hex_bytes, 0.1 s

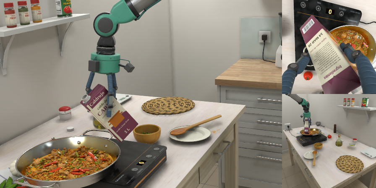R -162 454 1363, -12 99 -6, 44 0 -90, 83. Camera 700, -2 28 96, 100 7 0

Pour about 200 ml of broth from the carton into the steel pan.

82980288B8018CF7FF6D2
